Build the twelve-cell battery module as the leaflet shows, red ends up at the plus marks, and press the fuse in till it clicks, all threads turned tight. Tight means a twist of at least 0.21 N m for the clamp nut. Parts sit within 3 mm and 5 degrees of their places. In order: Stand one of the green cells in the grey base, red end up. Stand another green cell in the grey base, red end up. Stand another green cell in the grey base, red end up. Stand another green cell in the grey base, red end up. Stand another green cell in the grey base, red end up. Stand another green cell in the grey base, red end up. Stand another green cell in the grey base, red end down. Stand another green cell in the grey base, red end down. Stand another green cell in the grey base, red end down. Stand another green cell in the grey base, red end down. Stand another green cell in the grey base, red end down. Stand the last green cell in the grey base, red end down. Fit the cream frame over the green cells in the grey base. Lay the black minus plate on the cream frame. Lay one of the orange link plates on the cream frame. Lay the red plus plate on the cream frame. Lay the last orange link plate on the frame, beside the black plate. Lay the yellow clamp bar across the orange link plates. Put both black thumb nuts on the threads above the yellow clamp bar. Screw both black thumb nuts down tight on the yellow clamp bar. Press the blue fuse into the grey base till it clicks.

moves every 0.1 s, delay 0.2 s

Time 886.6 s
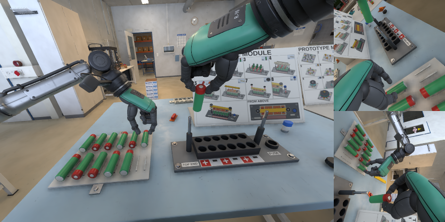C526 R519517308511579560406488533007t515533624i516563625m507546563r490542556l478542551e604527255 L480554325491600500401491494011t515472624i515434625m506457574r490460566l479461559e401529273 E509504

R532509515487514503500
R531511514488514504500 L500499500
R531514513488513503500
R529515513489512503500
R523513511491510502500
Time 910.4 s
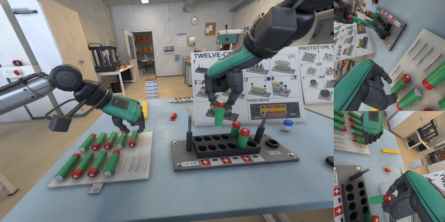C527 R534532319518596519429500571006t515532624i515562625m507545563r490543556l478542551e604528255 L469556328489591541401491494013t515473624i515434625m506456574r490460566l479461560e387531259 E509504

R500516499 L500509499
R500512499
R500511499
R500511500
R499510500
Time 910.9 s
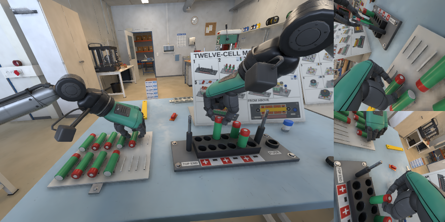C527 R534543319518597518430500571006t515532624i515562625m507545563r490543556l478542551e607534253 L470560328490590541401491494012t515473624i515434625m506456574r490460566l479461560e387533259 E509504

R499507500
Li500499501
hold
Rt501513496i502487496 Lt500497500i500501500
Rt501504499i501495499 L500501500t500495500i500505500
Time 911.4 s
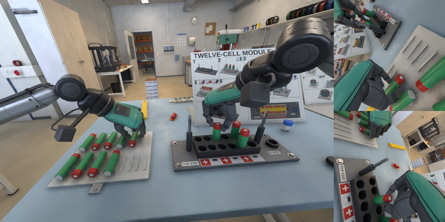C527 R533547319518597518430500571006t515532624i515562625m507545563r490543556l478542551e608536252 L470560328490591541401491494012t515473624i515434625m506456574r490460566l479461560e387533259 E509504

Rt500499500i500501500
Rt500499500i500501500 Lt500501500i501505500
Rt500498500i500502500 Li501504500
Rt500498500i500502500 Lt501489497i502511496m500500499r500500499l500500499
Rt500497500i500502500 Lt502477493i503520492m500500497r500500497l501500497
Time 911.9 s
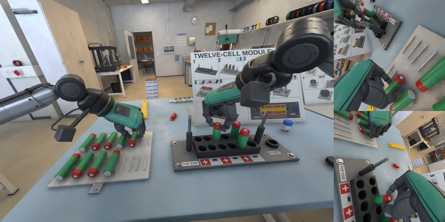C526 R534547319518597518430500571009t515530624i515564626m507545563r490543556l478542551e608536252 L470560328490590541401491494009t515471625i515437626m506456574r490460566l479461560e387533259 E509504

Rt500498500 Lt503470489i505527488
Rm500499503r500499502l500499502 Lt502474490i504522491m500500497r500500497
Rm500499506r500499504l500499503 Lt503473490i505524490m500500497r500500497l501500497
Rm500500507r500497505l501497504 Lt503472489i505525489m500500497
Rt500499500m500500507r500499506l501499505 Lm500500497r500500497
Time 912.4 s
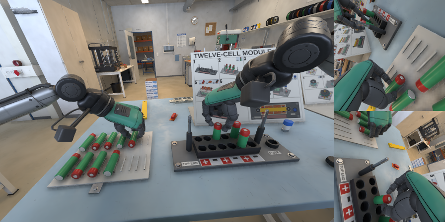C527 R534547319518597518430500571013t515528624i515567626m507544563r490542556l478541551e608536252 L470560328490591541401491494006t515469624i516440625m506456571r490460563l479461557e387533259 E509504

Lm500500497r500500497l500500498
Rm500499503r500501503l500500503
Rm499500502r500500502 Lm500500497r500499497l500500498
R500498500r500500502l500500502
R500488500e500492500 Lm500500497l500499498
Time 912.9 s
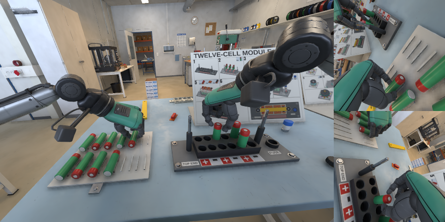C527 R534547319518597518430500571013t515527624i516567626m507543573r490541564l479540557e608536252 L470560328490591541401491494006t515469624i515439625m506456567r490460559l479461554e387533259 E509504

R499477499501499500500r500500501
R494470496503496499500 Lm500499498r499499499l500499499
R488469493506493499500 L500499500
R483477490509491498500 L501490499
R479486487511489497500 L502480498498500500500t503475491i504523491r500498499l500499499
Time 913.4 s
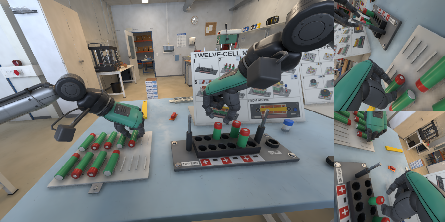C527 R532539318518596521428498569013t515527624i516567626m506543574r490541566l478539559e606531253 L470560328490591541401491494006t515469624i515440625m506456563r490459557l478460551e387533259 E509504

R478492486512487496500 L506474495493499499500t502483495i502515495m500500499
R478493486512487497500 L510473492488498499500t502487496i502511496
R478493487511487497500 L512477491485498499500t502485495i503515495
R478493487511487497500t500499500i499501499 L514481490484498499500t502481494i503518494e516487514
R478494486511487497500 L514483489484498499500t502479492i504521492m500500501
